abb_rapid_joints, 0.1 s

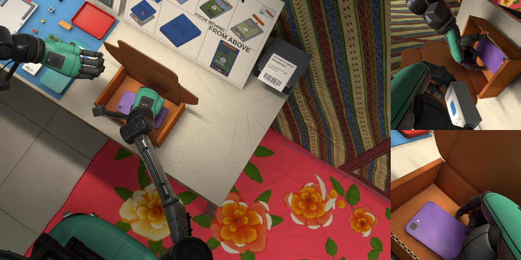R joints 63 10 -78 70 36 -53 54, 566 94 22, -4 16 -99, 96 27 0, 54, tips 15 0 125, 15 94 126, 7 43 74, -10 41 65, -21 39 59. L joints 45 60 -39 98 93 -55 -82, 560 243 170, 58 0 -82, -1 100 0, 65, tips 15 -7 125, 21 -86 125, 4 -86 125, -12 -82 122, -28 -83 109. Torso joints 299. Base. Camera 312 -240 1237, 22 13 -97, 54 -84 1
T_ROB_R: MoveAbsJ [62.6,9.8,-77.8,69.5,36.1,-52.7,53.9], vmax, fine, tool0;
T_ROB_R: g_MoveTo 53.9;
T_ROB_R: Set_thumb [15.3,-0.2,124.6];
T_ROB_R: Set_index [15.2,93.9,125.6];
T_ROB_R: Set_middle [6.5,43.5,73.8];
T_ROB_R: Set_ring [-10.1,41.2,65.5];
T_ROB_R: Set_little [-21.2,39.4,59.0];
T_ROB_L: MoveAbsJ [45.4,60.4,-39.4,98.2,93.2,-54.9,-81.7], vmax, fine, tool0;
T_ROB_L: g_MoveTo 64.8;
T_ROB_L: Set_thumb [15.1,-6.7,124.9];
T_ROB_L: Set_index [20.7,-86.5,125.4];
T_ROB_L: Set_middle [4.4,-86.5,125.5];
T_ROB_L: Set_ring [-12.4,-81.6,121.6];
T_ROB_L: Set_little [-27.7,-83.3,109.1];
Set_torso [299.2];
Set_base [0.0,0.0,0.0];

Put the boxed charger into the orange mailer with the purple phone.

T_ROB_R: MoveAbsJ [63.6,10.5,-77.3,71.7,36.9,-54.6,54.1], vmax, fine, tool0;
T_ROB_R: g_MoveTo 54.8;
T_ROB_R: Set_thumb [15.3,-0.5,124.6];
T_ROB_R: Set_index [15.3,93.6,125.6];
T_ROB_R: Set_middle [6.5,43.5,73.9];
T_ROB_R: Set_ring [-10.1,40.3,65.8];
T_ROB_R: Set_little [-21.1,39.4,59.5];
T_ROB_L: g_MoveTo 50.3;
T_ROB_L: Set_thumb [15.4,-26.4,123.0];
T_ROB_L: Set_index [20.1,-76.6,124.9];
T_ROB_L: Set_middle [3.9,-76.8,124.4];
T_ROB_L: Set_ring [-12.4,-81.5,121.6];
